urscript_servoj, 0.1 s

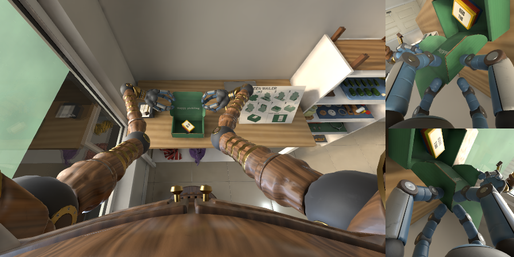R joints -28 39 72 65 15 -109 -91, 733 -92 1062, 6 85 -52, 41 45 79, 32, tips 0 -29 174, 21 1 171, 0 23 171, -21 0 172. L joints -5 32 33 57 39 -105 -84, 739 140 1060, 1 -86 -51, -39 47 -79, 59, tips 0 40 179, 36 0 179, 1 -38 179, -37 0 179. Torso joints 670. Base. Head -1 62. Camera 103 0 1895, 47 -1 -88, -2 -100 0
servoj([-0.4926, 0.6848, 1.2611, 1.1309, 0.2612, -1.8946, -1.5946]) # right
rq_move(213) # right
set_thumb([0.000, -0.029, 0.174]) # right
set_index([0.021, 0.001, 0.171]) # right
set_middle([0.000, 0.023, 0.171]) # right
set_ring([-0.021, 0.000, 0.172]) # right
servoj([-0.0952, 0.5604, 0.5839, 0.9920, 0.6766, -1.8346, -1.4645]) # left
rq_move(179) # left
set_thumb([0.000, 0.040, 0.179]) # left
set_index([0.036, 0.000, 0.179]) # left
set_middle([0.001, -0.038, 0.179]) # left
set_ring([-0.037, 0.000, 0.179]) # left
set_torso([0.670])
set_base([0.000, 0.000, 0.0000])
set_head([-0.0159, 1.0807])

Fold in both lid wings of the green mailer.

servoj([-0.3892, 0.7102, 1.2635, 0.9678, 0.3097, -1.9115, -1.6678]) # right
rq_move(239) # right
set_thumb([0.000, -0.021, 0.171]) # right
set_index([0.011, 0.000, 0.167]) # right
set_middle([0.000, 0.014, 0.168]) # right
set_ring([-0.010, 0.000, 0.167]) # right
servoj([-0.0297, 0.6241, 0.5988, 0.7962, 0.7225, -1.8423, -1.5725]) # left
rq_move(189) # left
set_thumb([0.000, 0.036, 0.177]) # left
set_index([0.030, 0.000, 0.177]) # left
set_middle([0.000, -0.031, 0.177]) # left
set_ring([-0.031, 0.000, 0.177]) # left
set_base([0.000, 0.000, -0.0004])
set_head([-0.0137, 1.0807])
